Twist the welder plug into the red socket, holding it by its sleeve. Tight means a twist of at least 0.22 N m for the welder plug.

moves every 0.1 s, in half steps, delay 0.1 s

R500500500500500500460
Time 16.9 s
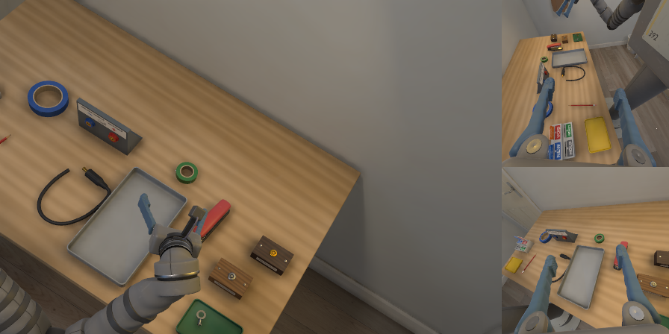C559 R517808392497557582598519491124e461826313 L370789462564555447429517432124e265806484

R491508508499496499460
R475518523497490497460
R457532541495480491500
R442544555492472488460
R432552565490464487460e501506510
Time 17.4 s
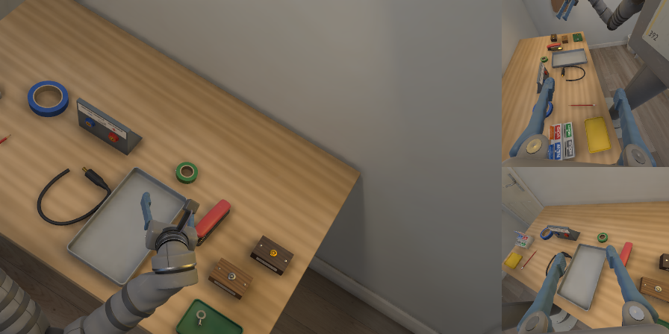C559 R511812397492559580599515499084e460827314 L370789462564555447429517432124e265806484

R426558570490460487460e505504514
R423558573489458486462e509502519
R422560574489458486500
R422560574489458486500
R423560573491458484500
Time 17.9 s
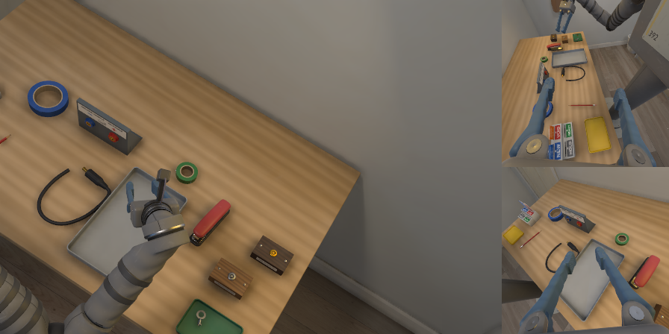C559 R495825413475567570596506527042e463827317 L370789462564555447429517432124e265806484

R425564572491458484500e523494530
R426566570491460484500e526494536
R429570568489460486500e527494543
R432574565489460486500e530492546
R435580562489460486500e527494552
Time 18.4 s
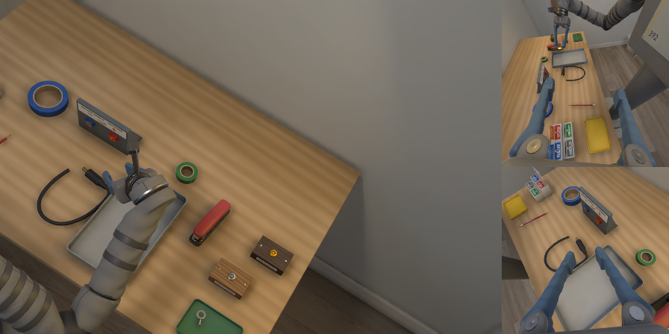C559 R480839428464576555584500555042e469825325 L370789462564555447429517432124e265806484

R439586558491458484500e524496554
R445590550491460484500e520500556
R454592541491462484500e514502553
R467588532492472488500e506508544
R475580523496480493500e495516532
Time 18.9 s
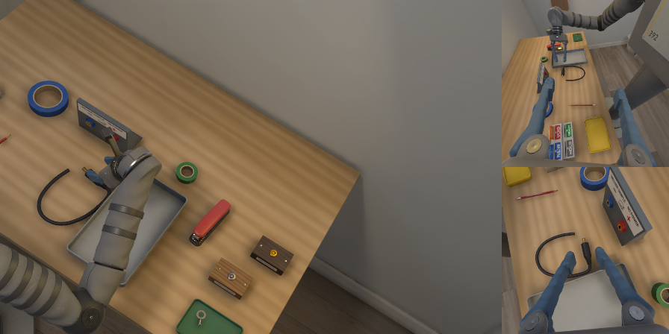C559 R469858438459583538565497576042e473825336 L370789462564555447429517432124e265806484

R484558515499490496500
R491532508
hold
hold
hold
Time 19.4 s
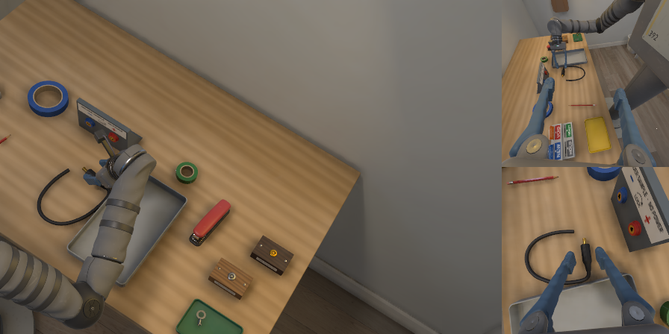C559 R467865440459584535561497579042e472827338 L370789462564555447429517432124e265806484

R496520504500502500490
R493540507
R488554508
R490552510
R491542508
R493532507
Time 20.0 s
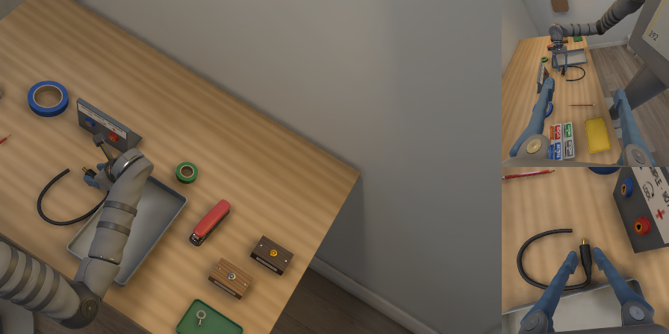C559 R465873442459584536562497578032e469830339 L370789462564555447429517432124e265806484

R496520504
R499512501
hold
hold
R500502500
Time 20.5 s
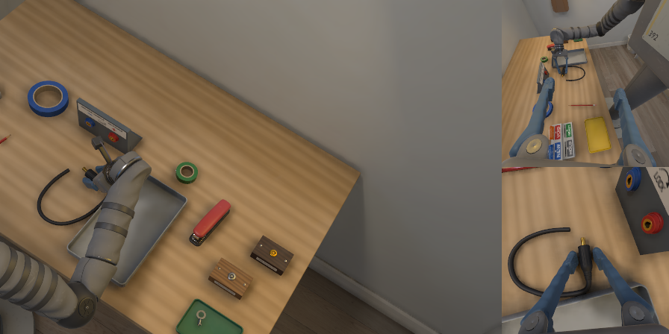C559 R465877442460584536562497578032e468831339 L370789462564555447429517432124e265806484

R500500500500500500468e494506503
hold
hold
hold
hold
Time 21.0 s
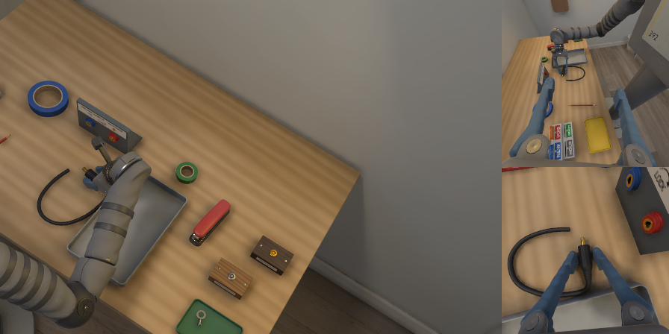C559 R465877442460584536562497578023e467832340 L370789462564555447429517432124e265806484

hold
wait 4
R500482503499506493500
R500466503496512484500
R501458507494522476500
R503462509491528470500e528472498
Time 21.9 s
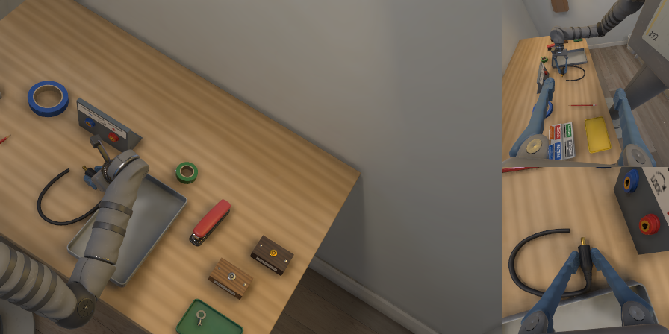C559 R465873443468588536566494575025e468831339 L370789462564555447429517432124e265806484

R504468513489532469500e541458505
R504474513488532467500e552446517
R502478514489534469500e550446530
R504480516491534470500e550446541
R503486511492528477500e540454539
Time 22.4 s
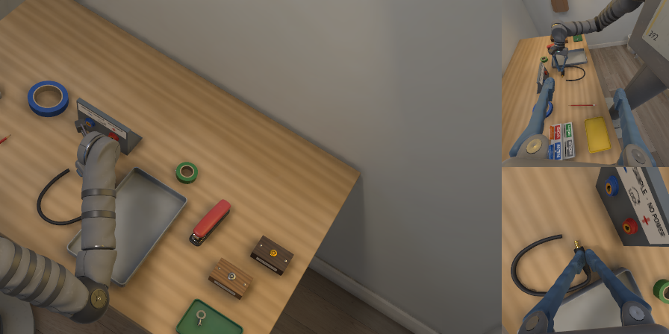C559 R465868446498595533579482558000e477821343 L370789462564555447429517432124e265806484

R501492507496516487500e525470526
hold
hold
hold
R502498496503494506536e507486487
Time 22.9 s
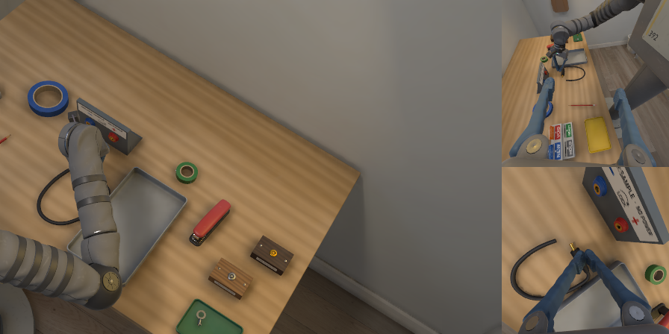C559 R465867447505595531582478553000e481818346 L370789462564555447429517432124e265806484

R503498492504488510500e513474473
R505498485507480519500e514470459
R505500482506476524500
R503502480508472528500
R503506480509470530500
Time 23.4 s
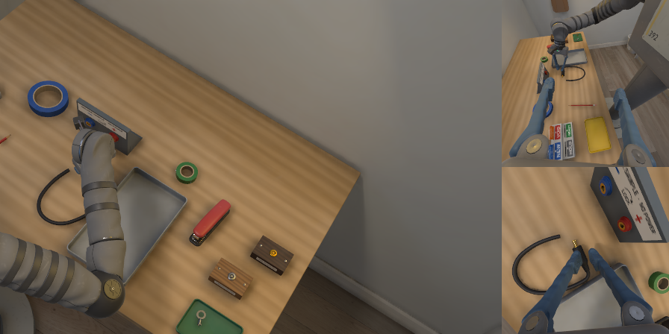C559 R466866444489593534577486563035e483813339 L370789462564555447429518432124e265807484

R502512484511470531500
R499518490512470530500
R494522497511472529500
R493526501508476523496
R491530505505486514500
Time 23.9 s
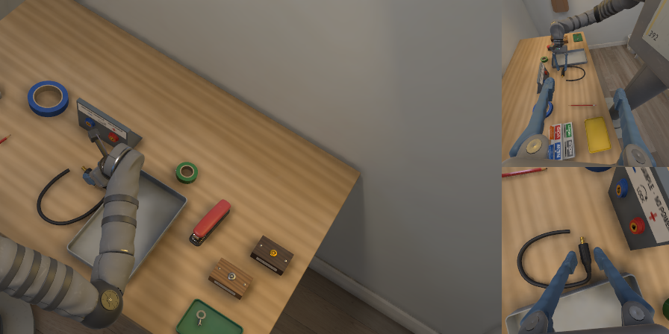C559 R465871442461585535563496578036e482813335 L370789462564555447429517432124e265807484

R490534507
R493534507501498501500
R494528506
R496520504
R497512503
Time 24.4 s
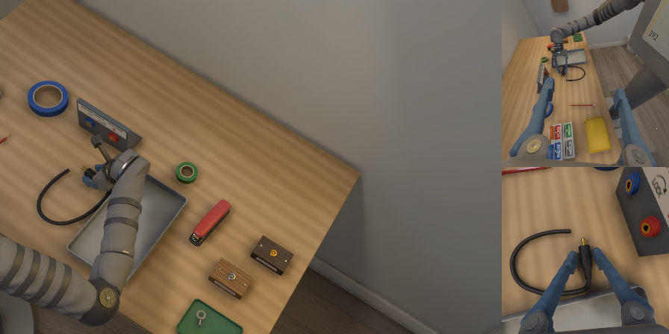C559 R464877443459584535561496579032e480816337 L370789462564555447429517432124e265806484

R499506501
hold
hold
R500500500500500500468
hold
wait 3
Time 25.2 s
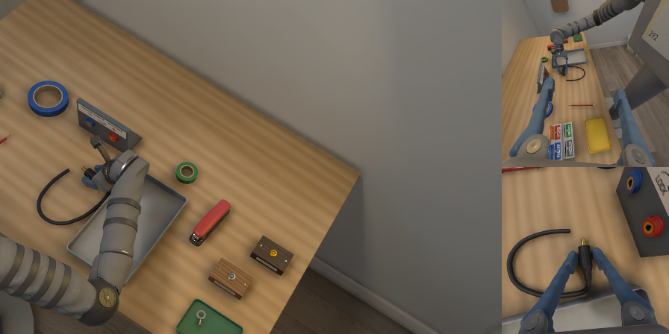C559 R464877443459584535561496579023e480817337 L370789462564555447429517432124e265806484

hold
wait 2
R501482501497506494500
R501466504496512487500
R503456506494522476500
R503460509491528470500e510488504
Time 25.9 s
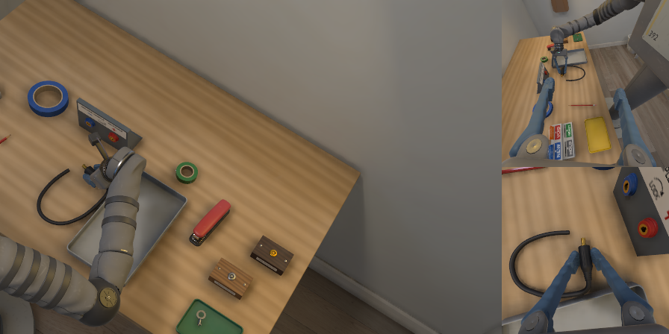C559 R464873444467587536565494575023e481815337 L370789462564555447429517432124e265806484

R504468510488532467500
R503474511488534467500
R504478513488534467500
R502480514491534467500
R504484516491534470500e516486557
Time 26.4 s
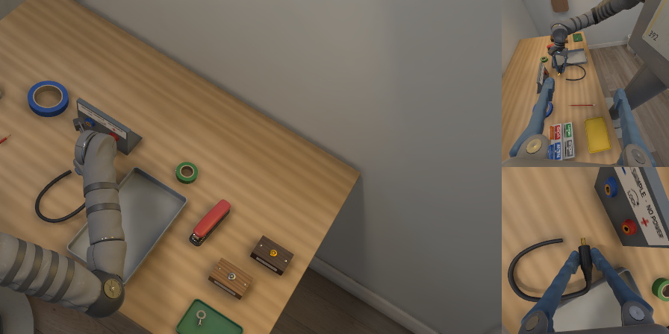C559 R465868446497595532579482559023e483814343 L370789462564555447429517432124e265806484

R502486517492532474500e525464564
R502488517494530476500e542428573
R502490514493530479500e547402579
R504492513495530480500e544388587
R504496510496530482500e536384596
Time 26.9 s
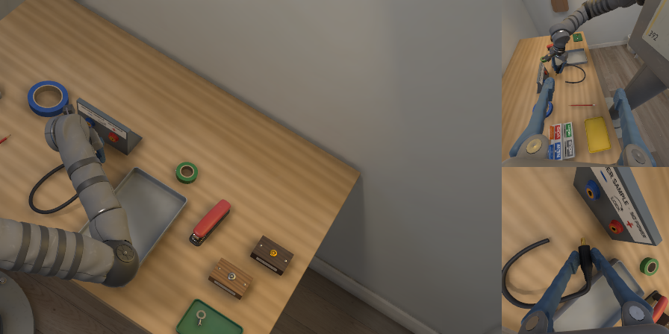C559 R465865450523594525586469540023e490800359 L370789462564555447429517432124e265806484

R505496511498532480500e521386607
R505496511498536477500e507390618
R507496513501540475500e491398624
R508496514503542475500e477408630
R508498514508540473500e464418625
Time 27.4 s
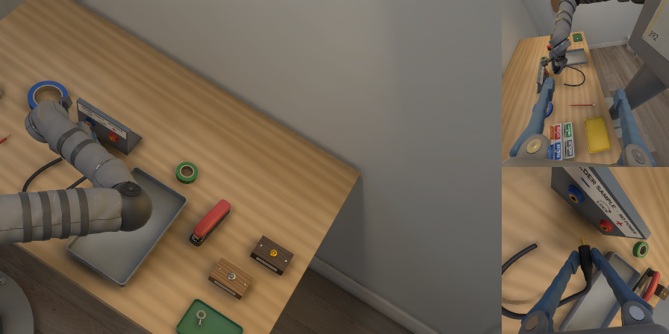C559 R466865453543588518587454516023e492778382 L370789462564555447429517432124e265806484

R507498516511540473500e453428622
R505498514515538472500e445438619
R505498511518536469500e435446614
R505500511521534469500e426456611
R505500509522530468500e419466607
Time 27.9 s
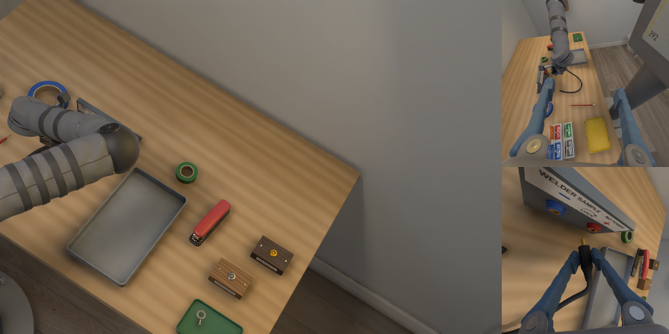C559 R467865455563577513578438491023e481765406 L370789462564555447429517432124e265806484

R505500509523528467500e414476601
R504498507522524468500e414488590
R504498507519520471500e422498574
R503498506516516476500e439504555
hold
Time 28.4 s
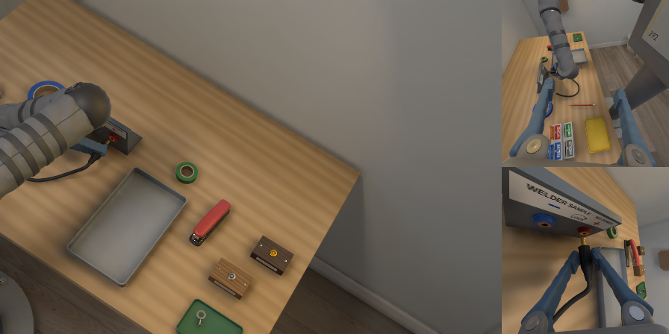C559 R469864457580559512560426469023e465762424 L370789462564555447429517432124e265806484

hold
hold
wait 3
R503500500500502497500
R507500504499504496500
R508500506
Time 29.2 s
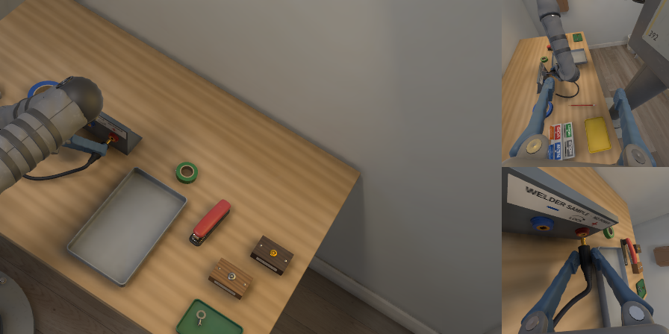C559 R469864457582556511556424466023e463763426 L370789462564555447429517432124e265806484

R507500507500504497500
R505500509
R505500509
R507500510
R507500510
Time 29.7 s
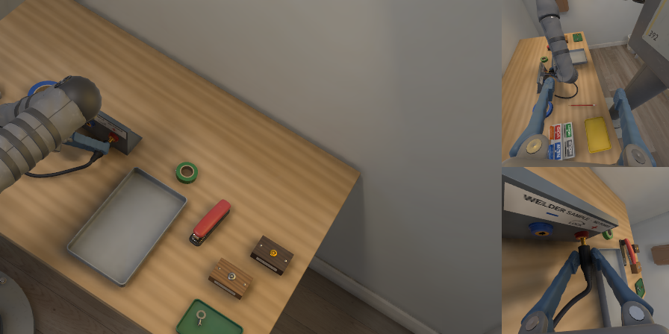C559 R470865459583555510555424465023e462764427 L370789462564555447429517432124e265806484

R507500513
R507500513
R507500513
R508500512
hold
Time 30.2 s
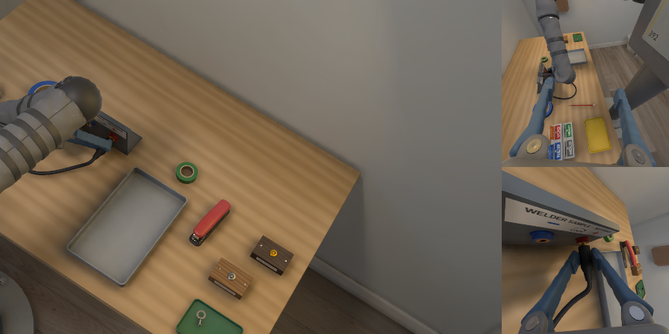C559 R472865461583555510555424465023e463764426 L370789462564555447429517432124e265806484

hold
hold
R501500501507500510500
R500500500512500522500
R500500500520500533500
R500500500523500539500e578484420
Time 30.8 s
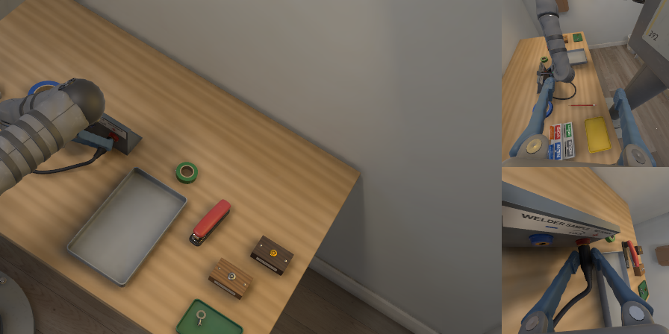C559 R472865461579561512560430462023e469763421 L370789462564555447429517432124e265807484

R500500500524500540500e579486411
R500500500526500542500e576490406
R500500500526500542500e573500397
R500500500526500542500e569508390
R500500500526500542500
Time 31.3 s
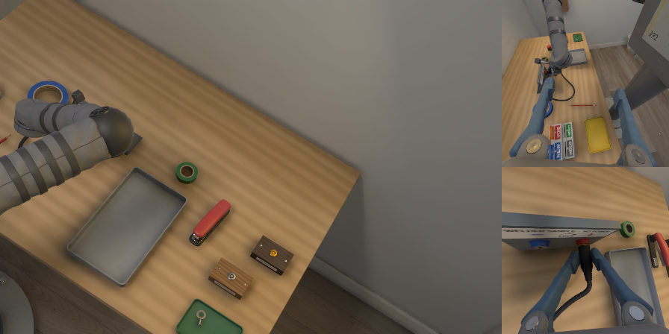C559 R472865462557578525577458452023e485761400 L370789462565555447429518432124e265807484

R500500500526500542500
R500500500526500542500
R500500500526502542500
R500500500526502542500
R500500500526502542500
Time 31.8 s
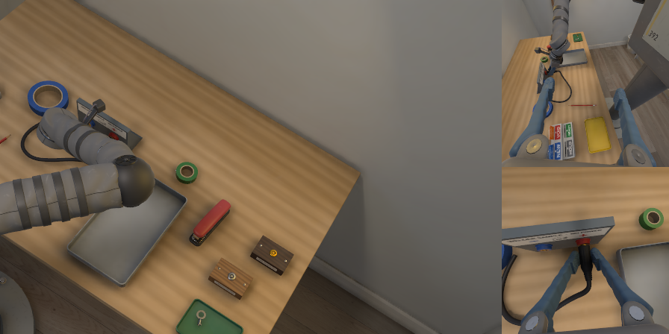C559 R472865462529586542585497448023e495767376 L370789462565555447429518432124e265807484

R500500500526502542500e517520401
R500500500524502540500
R500500500524502540500
R500502500526502542500
R500502500526502542500
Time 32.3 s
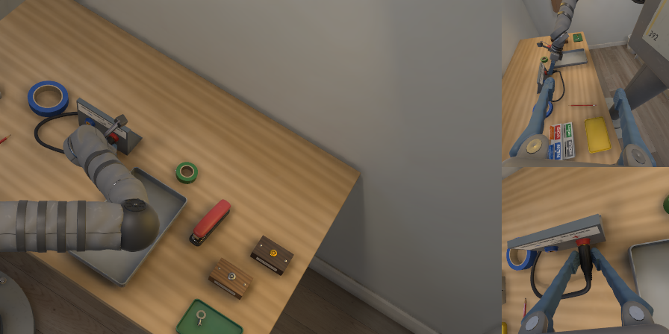C559 R471865462504582558581531450023e497771357 L370789462564555447429518432124e265807484

R500502500524502543500
R499502499524500543500
R497502500524500543500
R497502500523502539500
R501502501522504537500e503450547
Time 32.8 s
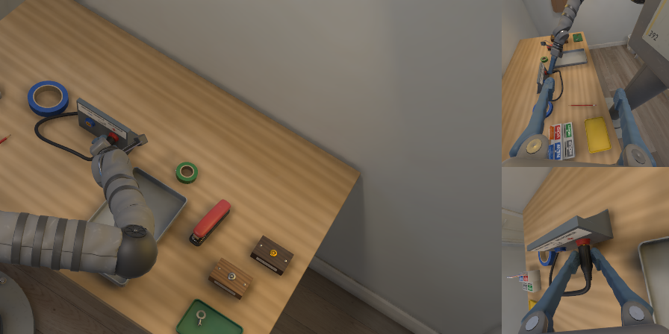C559 R471865462480567572566563460023e497771350 L370789462564555447429517432124e265807484

R501500501520502536500e502462551
R500500500520500539500e500492538
R500500500520500542500e500528514
R500500500522500543500e499550501
R500500500523500542500e496564496
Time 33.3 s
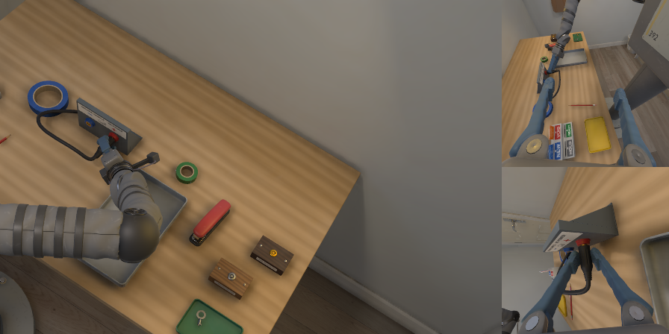C559 R471864462464545582545585473023e497771356 L370789462564555447429518432124e265806484

R500500500523502542500e493572496
R500500500523502542500e490572498
R500500500520502539500e489570503
R500502500515500530500e489554503
hold
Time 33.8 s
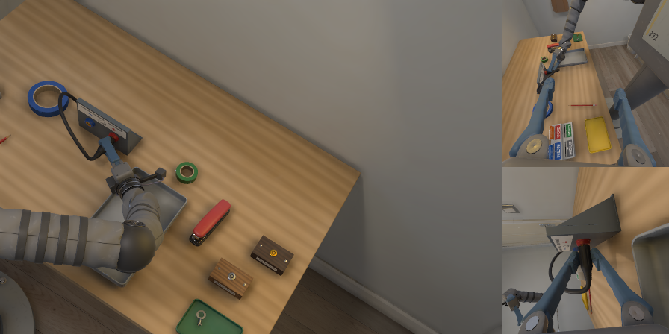C559 R471864462455520587520597488023e495784355 L370789462564555447429518432124e265807484

hold
hold
R501502499
hold
hold
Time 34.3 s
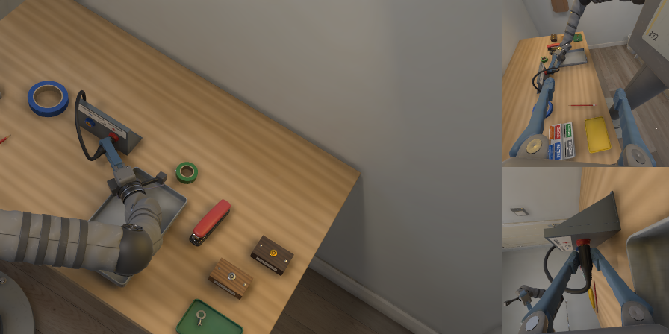C559 R471864462455518587518598489023e495786355 L370789462564555447429517432124e265806484

R501502499500500503512
hold
hold
hold
hold
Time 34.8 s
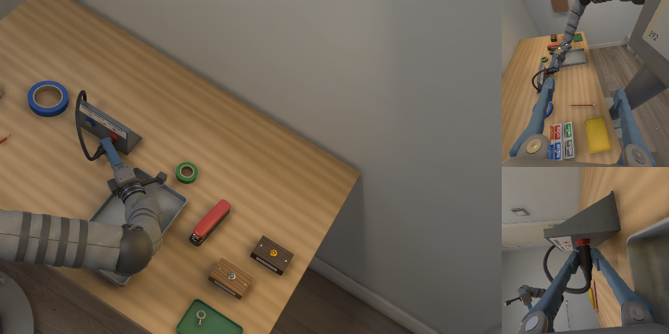C559 R472865462454518587517598489035e495786355 L370789462564555447429517432124e265806484

hold
R499500501499500499500
R499500501495502489500
R499500501492502477500
R500500500490504466500
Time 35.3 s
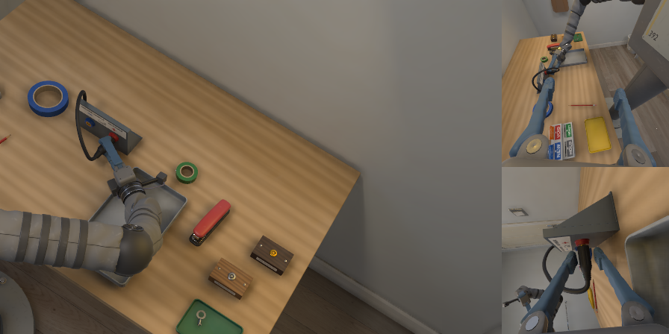C559 R471865462457523587524596486035e495784354 L370789462564555447429517432124e265806484

R500500500488504459500
R501500499487502454500
R500500500486502456500
R501500499485500459500
R500500497488500464500
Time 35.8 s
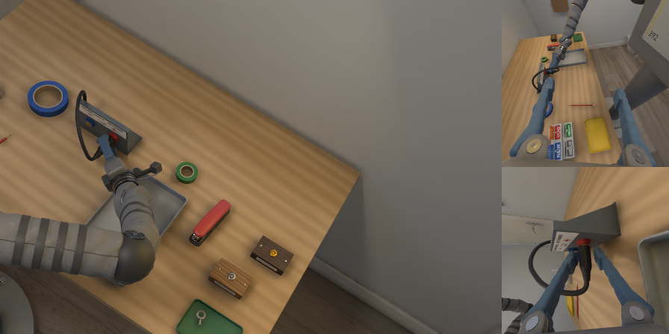C559 R471865462469543584551582477035e496778348 L370789462564555447429517432124e265806484

R500498500494500476500
R499500499496500487500
hold
R500500500500500500465
hold
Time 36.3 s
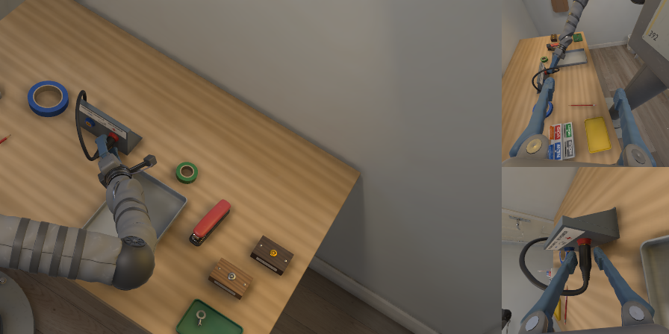C559 R471864462472548583558577475035e496778346 L370789462564555447429517432124e265806484

hold
hold
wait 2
R500502500500500500500
R500500500504500507500
R500500500511500517500
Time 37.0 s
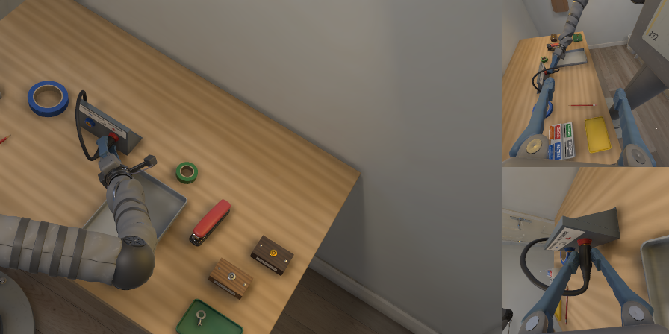C559 R471864462472547584557578475023e496778346 L370789462564555447429517432124e265806484

R500500500515500527500
R500500500518500533500
R500500500518500533500
R500500500516498529500
R501500499512498519500
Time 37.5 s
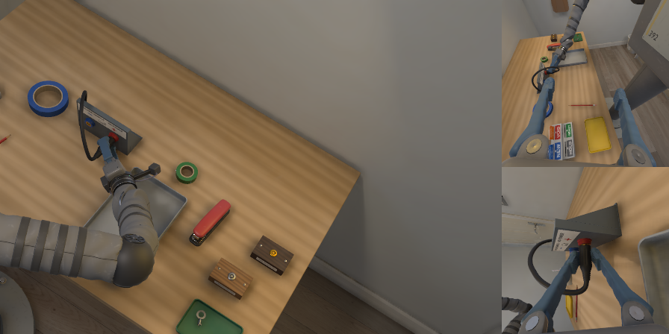C559 R471864462465532588541590484024e495782349 L370789462564555447429518432124e265806484

R501500499
hold
hold
R500500500500500500500
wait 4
R500500500500500500512
hold
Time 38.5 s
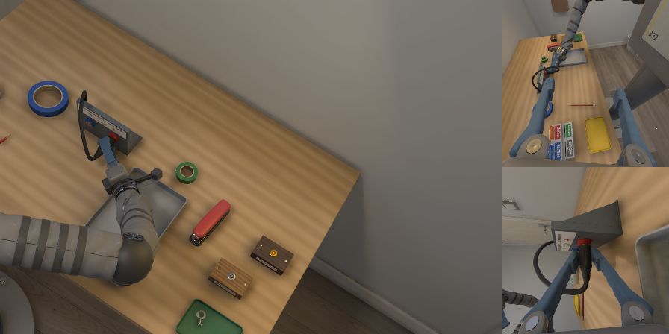C559 R471864462463527589537592488023e495783350 L370789462564555447429517432124e265806484

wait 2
R500500500
hold
R500500500501500501500
Re496514487
Re495524477
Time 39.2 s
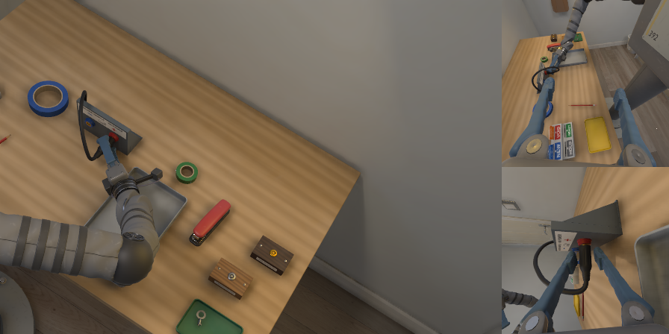C559 R471864462463526589536592488036e495784350 L370789462564555447429517432124e265806484

Re491528470
Re492526472
Re491526473
Re491526476
Re491526476
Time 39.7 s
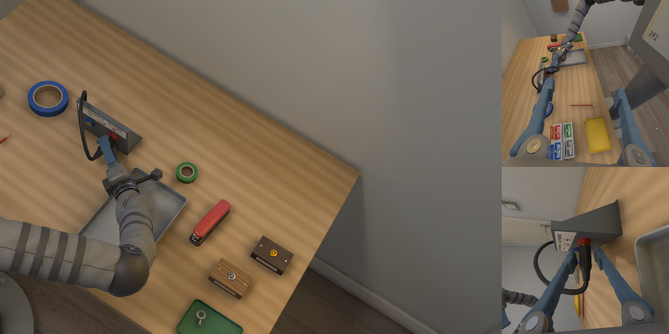C559 R471864462463526589536592488036e493790344 L370789462564555447429517432124e265807484

Re489526477
Re489526477
R502498496500500500510e489522477
R509492480e495504472
R518482461
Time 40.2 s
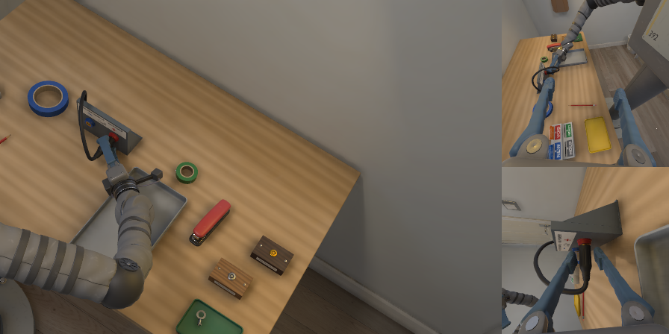C559 R471864461463526589536592488044e491794339 L370789462564555447429517432124e265807484

R526468440497500497500
R526454429495500491500
R519440421488500481500
R512432425485500476500
R504442444486500477500
